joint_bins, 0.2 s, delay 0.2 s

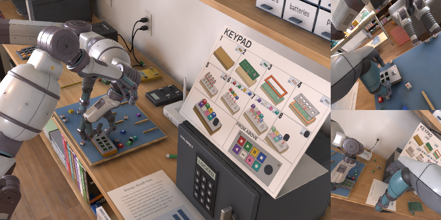R joints 12 78 68 122 88 -98 20, 498 -547 339, 0 0 -100, 100 0 0, 119, tips 21 -14 152, 30 130 154, 6 130 155. L joints 119 -9 -86 78 119 -87 -84, 509 -342 60, -1 -3 -100, 98 19 -1, 36, tips 20 -19 142, 23 -97 143, 9 -55 91. Torso joints 277. Camera 243 -1535 1018, 34 75 -57, 92 -40 1

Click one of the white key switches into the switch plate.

128 127 128 128 128 128 128 255 128 128 128 128 128 128 128 128 128 127 155 126 167 122 148 159 78 128 128 128 128 128 128 128 128 128 129
